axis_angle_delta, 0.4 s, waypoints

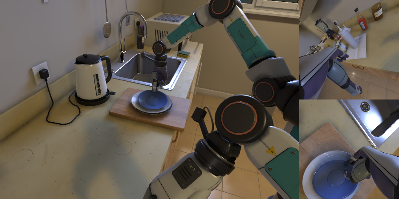R 224 -650 979, 39 56 -73, -42 -60 -68, 14, tips 15 34 122, 24 65 123, 6 63 123, -8 30 72, -18 31 65. L 519 -42 1121, 0 0 -100, -100 0 0, 93, tips 15 10 122, 21 -103 119, 4 -105 123, -13 -106 119, -28 -102 98. Camera 655 115 1500, -39 -74 -55, -90 44 5

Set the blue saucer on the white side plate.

right position: -1.5 -1.9 0.9; rotation: 0.66 -0.75 -0.02 0.5; gripper: 1.3; thumb: 0.0 -0.1 0.1; index: 0.0 -0.2 0.0; middle: 0.0 -0.1 0.0; ring: 0.0 0.2 0.5; little: 0.0 0.2 0.4
left position: -0.1 -0.1 0.0
